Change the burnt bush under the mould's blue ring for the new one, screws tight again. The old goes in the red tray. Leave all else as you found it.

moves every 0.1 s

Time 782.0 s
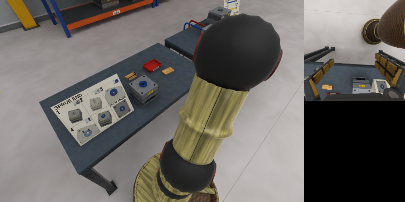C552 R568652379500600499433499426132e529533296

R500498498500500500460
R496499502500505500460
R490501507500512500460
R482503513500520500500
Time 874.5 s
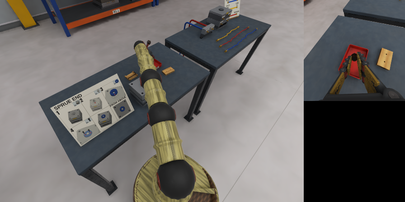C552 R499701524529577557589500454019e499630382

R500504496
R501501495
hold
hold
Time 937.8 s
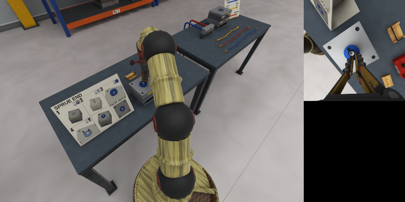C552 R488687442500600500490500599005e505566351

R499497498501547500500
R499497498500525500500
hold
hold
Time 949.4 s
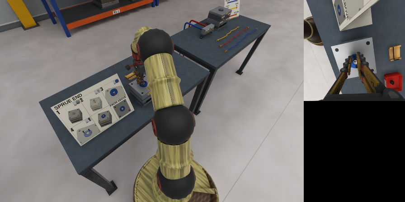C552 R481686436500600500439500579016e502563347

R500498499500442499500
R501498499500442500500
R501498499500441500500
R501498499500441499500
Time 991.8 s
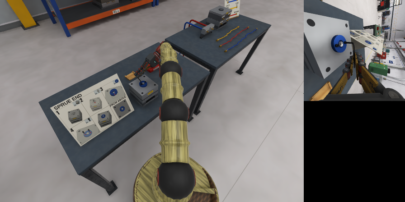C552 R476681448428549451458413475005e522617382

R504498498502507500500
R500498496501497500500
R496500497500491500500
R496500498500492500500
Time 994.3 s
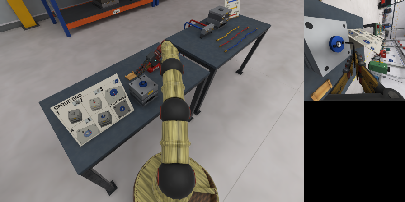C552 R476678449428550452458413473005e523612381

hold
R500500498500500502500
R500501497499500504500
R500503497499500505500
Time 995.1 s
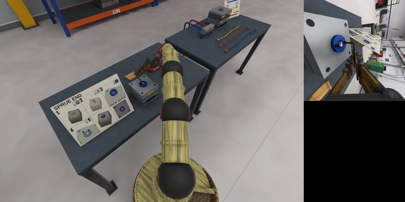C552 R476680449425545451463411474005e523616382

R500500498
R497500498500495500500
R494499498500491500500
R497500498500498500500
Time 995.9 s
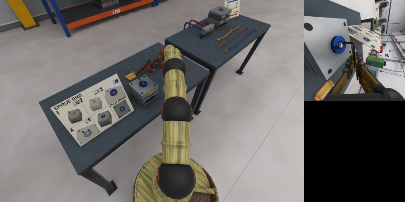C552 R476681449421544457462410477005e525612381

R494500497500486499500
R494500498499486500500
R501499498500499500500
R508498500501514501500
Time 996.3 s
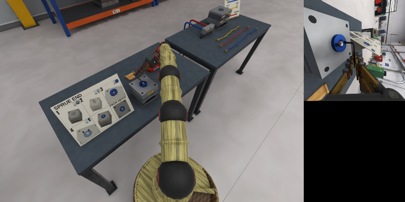C552 R475681448430545445464411473005e522623383

R510497500502515501500
R503498498501502500500
R493500498501491499500
R489500497500486499500
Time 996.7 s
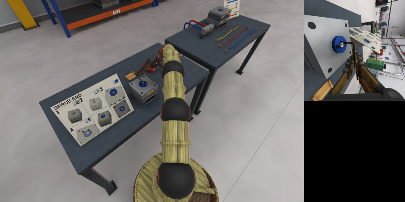C552 R476681450424545453462411475005e523618383

R493499496
R502499496500504501500
R509498498501516502500
R509497497502513501500
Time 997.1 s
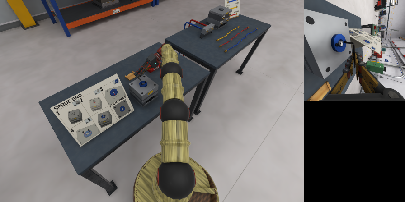C552 R475681448426544450463410475005e525616381

R502498496501500500500
R495499497500489499500
R492500497500486499500
R497499497500493500500
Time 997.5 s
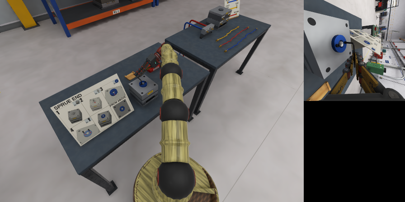C552 R475681449427545449463411474005e522622384

R504498498500508501500
R510498499501517501500
R507498498502510500500
R499498498501496500500
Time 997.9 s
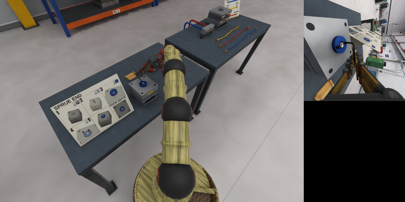C552 R477681449422545456462411477005e525613381

R494500499500492499500
R496500498
hold
hold
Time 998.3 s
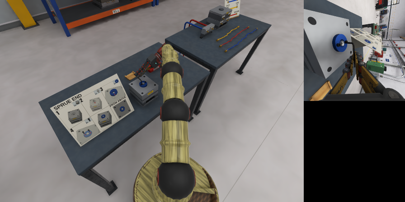C552 R476682448426545451462411474005e524618381

hold
hold
hold
hold
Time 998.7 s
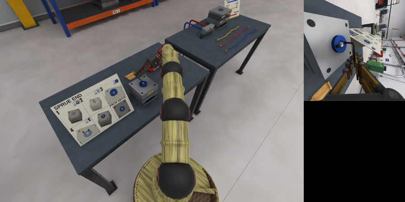C552 R476681449426545451462411475005e523618382

hold
hold
R500496497
R500495497
R500494497501501501500
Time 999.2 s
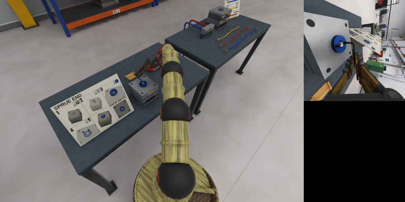C552 R476681449425545451463411475005e523617382

R500495498501502501500
R500496498502503500500
R500496498502503500500
R500496497502503500500
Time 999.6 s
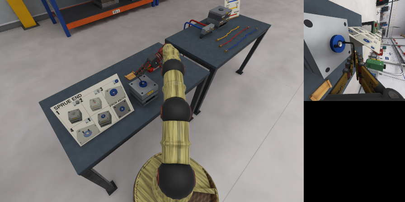C552 R475680449423546455462411474005e524613380

R501497497501503500500
R501497498501503500500
R500498498501502501500
R500499498
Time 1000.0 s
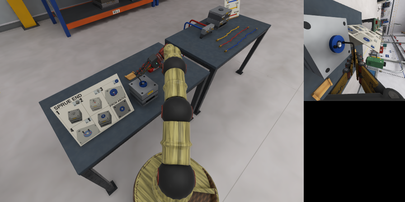C552 R476680448422546458462411475005e525609379

R500499498501501500500
R500499498
hold
hold
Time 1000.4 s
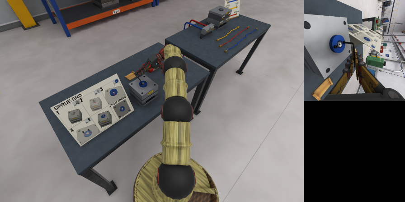C552 R475680448421546459462411474005e525608379

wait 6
R501498498
hold
hold
R500499497
hold
R500499498
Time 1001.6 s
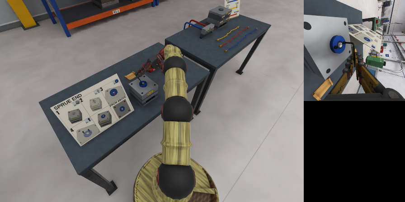C552 R476680448421546459462411474005e525608378

R500499498
R500500498
R500500498
hold
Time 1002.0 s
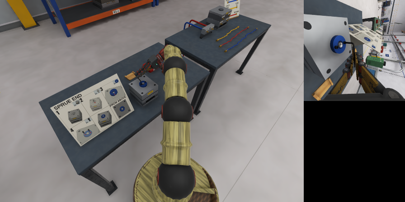C552 R476681448421546459462411474005e525609379

hold
R500499498
hold
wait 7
R501498498500500500510
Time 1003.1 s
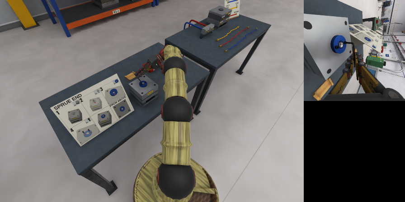C552 R476681448421546459462411474005e525609379

hold
hold
hold
hold
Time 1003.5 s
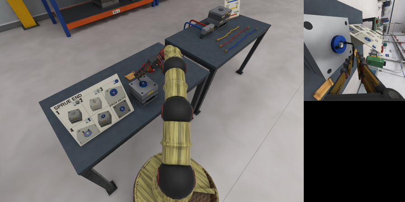C552 R476681448421546459462411474016e525609379

hold
R499498498
R499499498499499498500
R499500499497498496500
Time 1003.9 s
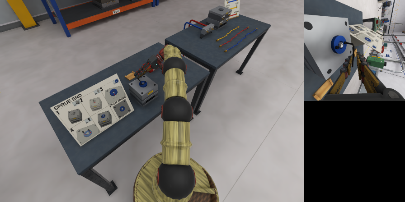C552 R476682448422547458460412475016e525609379

R498501500495497495500
R497502501494497495500
R497502501495496494500
R498501500496496494500
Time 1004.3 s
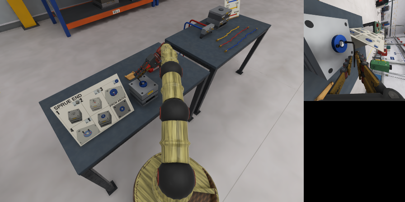C552 R475683449428549451455413479016e522617382

R499500498498497493500
R499499497500498493500
R499497497504498492500
R499497497507499491500
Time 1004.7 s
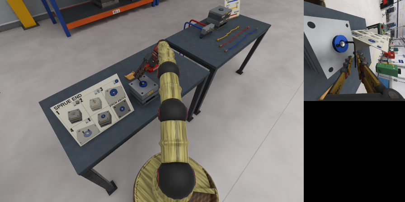C552 R474684449435556449447418477016e519618382

R499496497509499489500
R499496497510498488500
R499496498511498488500
R499497498511498487500
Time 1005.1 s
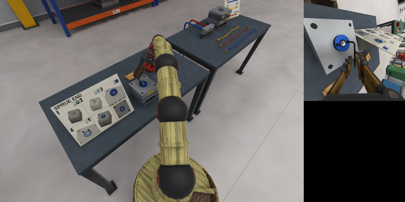C552 R474683449446571456436431466016e515605378

R500496497512499487500
R499496497512498487500
R499496497512498487500
R499497498512499487500
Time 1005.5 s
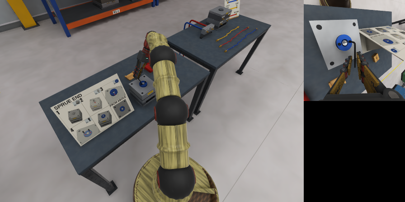C552 R474683449461586467426449455016e510591371

R499497498511499488500
R499497497511499488500
R499497497510499489500
R499497497509500490500
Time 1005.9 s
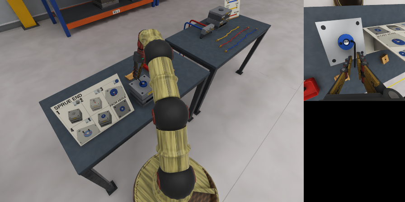C552 R473682449478596482420471448016e506580364

R499498498508500490500
R499498498508500491500
R499497498507500492500
R500498497506500493500
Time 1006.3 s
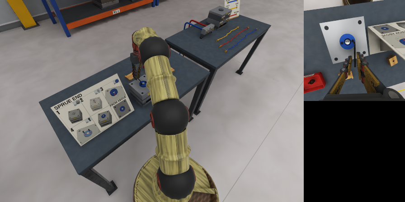C552 R473682449488599491417485446016e502575358

R499498498505500494500
R499498498505500495500
R500497498504500495500
R500498498503500496500
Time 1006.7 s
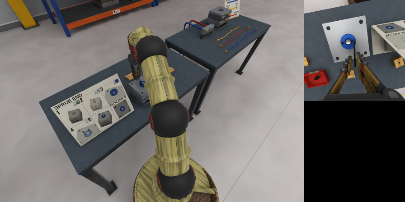C552 R473682448497600498417496445016e499572355

R499498498503500497500
R500499498502500498500
hold
R501498499500500499500
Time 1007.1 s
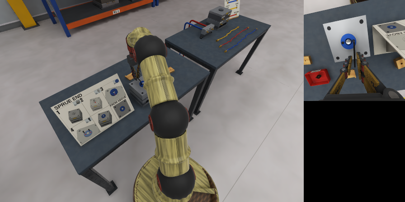C552 R473683448499600500417500445016e498572354

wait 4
R500498498
hold
hold
R499499498
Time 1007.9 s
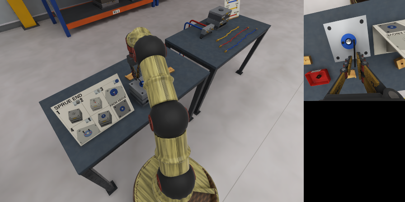C552 R473682448500600500417500445016e498572354

R498500498500500500484
hold
hold
hold
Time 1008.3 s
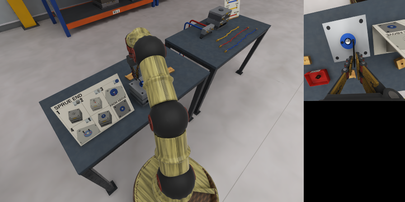C552 R472683448500600500417500445006e498572355

hold
hold
R501498498501500500500
R502496498504500502500
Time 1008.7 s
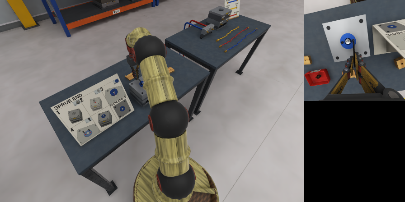C552 R472683448500600501417500445004e498572354

R503494497506500504500
R503493496508500506500
R503493496507500505500
R502495497504500503500
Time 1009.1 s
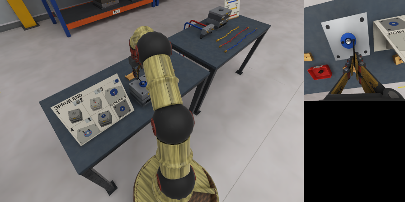C552 R473681448492599512416500445004e501566349

hold
hold
R503498500500506499500
R506498501501512500500
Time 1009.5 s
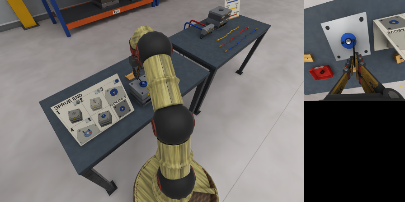C552 R474681448493599512413500450004e502565348

R509497502500519500500
R512498503500524500500
R513498502500528499500
R514498501500529499500
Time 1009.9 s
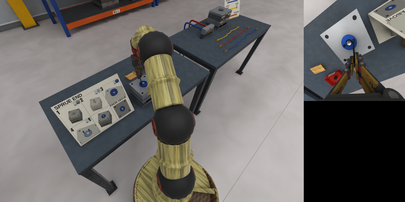C552 R478681450497599514402500481004e502565348

R514498500500528500500
R515498498500528500500
R515498497500529500500
R515498496500529499500
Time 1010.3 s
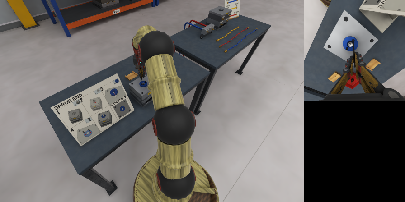C552 R484681450502599514402499520004e503565348

R515498494500529499500
R514498493500529499500
R514498491500529500500
R513498490500529500500
